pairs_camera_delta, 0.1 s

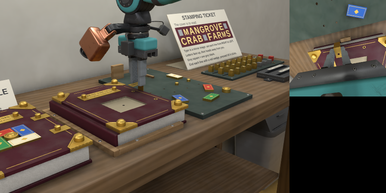R -19 -45 908, 1 94 33, 68 24 -70, 22. Base. Camera 315, -1 -95 -32

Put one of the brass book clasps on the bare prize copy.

position x=-3 y=+13 z=+3 rotation rx=+0.0 ry=+0.0 rz=+0.1 grip=-5 | base forward=+0 left=+0 turn_left=+0.0
